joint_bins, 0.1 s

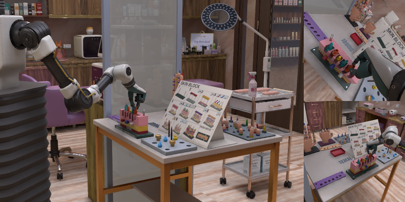R joints 17 22 95 11 -76 18, 524 -384 145, 0 0 -100, 96 -29 0, 1, tips 15 35 124, 16 59 125, 7 44 65, -10 41 58, -21 41 52. Torso joints 438. Base. Camera -1363 -1357 588, 89 41 -19, 42 -91 0

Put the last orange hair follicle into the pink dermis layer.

128 127 125 127 131 128 0 129 127 128 128 130 128 128 128 128 128 128 128 128 128 128 128 128 128 128
